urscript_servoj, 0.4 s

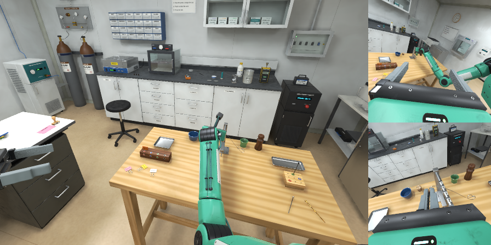R joints 38 -1 30 84 -40 -53 22, 744 -581 197, 58 -70 -41, -78 -63 -4, 4. L joints 47 37 -29 108 -65 59 -29, 572 81 424, 5 -99 -11, -98 -8 20, 110. Torso joints 747. Camera 135 -44 704, 76 -42 -50, -49 -87 0
servoj([0.6591, -0.0124, 0.5205, 1.4597, -0.6935, -0.9184, 0.3816]) # right
rq_move(246) # right
servoj([0.8246, 0.6414, -0.5023, 1.8808, -1.1374, 1.0348, -0.5104]) # left
rq_move(0) # left
set_torso([0.747])

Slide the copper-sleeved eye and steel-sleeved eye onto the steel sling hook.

servoj([0.6935, -0.1014, 0.6524, 1.4706, -0.7974, -0.7294, 0.7763]) # right
rq_move(255) # right
